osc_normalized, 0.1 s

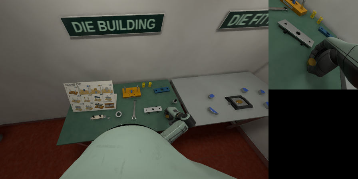R 391 -354 28, 0 0 -100, 100 3 0, 26, tips 19 32 149, 31 78 150, 8 77 149, -14 50 71. Base. Head -6 52. Camera 105 -9 846, 61 -6 -79, -10 -99 0

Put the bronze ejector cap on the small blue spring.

[0.052, 0.100, 0.063, 0.000, 0.000, 0.000, 0.80, 0.003, 0.010, -0.003, 0.000, 0.000, 0.000, 0.000, 0.000, 0.000, 0.000, 0.000, 0.000, 0.000, 0.000, 0.000, 0.000, 0.000]
